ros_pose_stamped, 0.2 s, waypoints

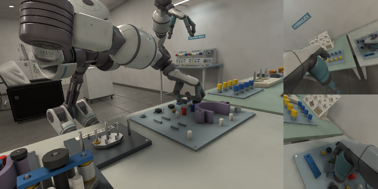R 708 35 12, 6 1 -100, 98 18 6, 8, tips 24 38 133, 26 79 135, 9 54 93. L 539 380 347, 0 0 -100, -100 0 0, 119, tips 22 14 152, 30 -130 154, 6 -130 154. Camera 941 -677 241, -55 80 -23, 83 55 -7
right_pose: {position: {x: 0.7083, y: 0.0349, z: 0.0117}, orientation: {x: 0.640, y: 0.768, z: 0.021, w: 0.020}}
right_gripper: {position: 0.0075}
right_thumb: {thumb_x: 0.0242, thumb_y: 0.0384, thumb_z: 0.1329}
right_index: {index_x: 0.0262, index_y: 0.0785, index_z: 0.1350}
right_middle: {middle_x: 0.0087, middle_y: 0.0542, middle_z: 0.0929}
left_pose: {position: {x: 0.5390, y: 0.3798, z: 0.3471}, orientation: {x: -0.707, y: 0.707, z: 0.000, w: 0.001}}
left_gripper: {position: 0.1190}
left_thumb: {thumb_x: 0.0215, thumb_y: 0.0136, thumb_z: 0.1519}
left_index: {index_x: 0.0299, index_y: -0.1296, index_z: 0.1536}
left_middle: {middle_x: 0.0058, middle_y: -0.1301, middle_z: 0.1545}

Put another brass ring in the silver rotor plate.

right_pose: {position: {x: 0.7083, y: 0.0349, z: 0.0087}, orientation: {x: 0.640, y: 0.768, z: 0.021, w: 0.020}}
right_thumb: {thumb_x: 0.0243, thumb_y: 0.0385, thumb_z: 0.1329}
right_index: {index_x: 0.0267, index_y: 0.0778, index_z: 0.1349}
right_middle: {middle_x: 0.0087, middle_y: 0.0545, middle_z: 0.0924}
left_pose: {position: {x: 0.5390, y: 0.3799, z: 0.3471}, orientation: {x: -0.707, y: 0.707, z: 0.000, w: 0.001}}
